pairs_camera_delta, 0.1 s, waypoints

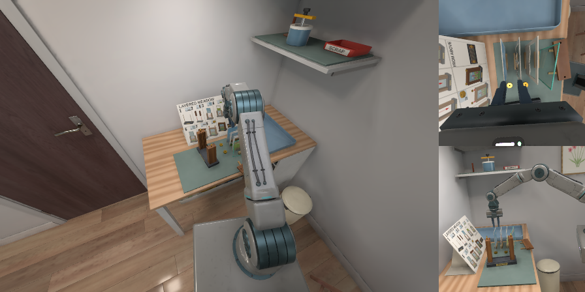R 80 -142 945, 13 62 77, 42 67 -61, 24. Camera 811, 0 -67 -74

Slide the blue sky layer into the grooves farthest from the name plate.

position x=+22 y=-15 z=+29 rotation rx=-2.0 ry=-3.5 rz=+4.2
